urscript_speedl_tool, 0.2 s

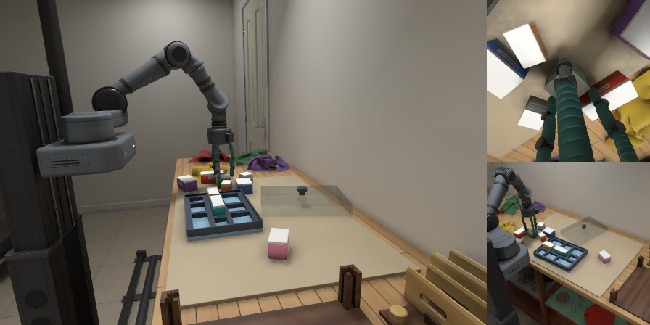R -103 333 1208, 1 100 0, -97 1 -26, 68. Base. Camera 396, -1 23 97, 100 3 0

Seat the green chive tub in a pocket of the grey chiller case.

speedl(in_tool([0.002, 0.000, -0.062, 0.00, 0.00, 0.00]), a=5)
rq_move(134)
set_base([0.000, 0.000, 0.00])
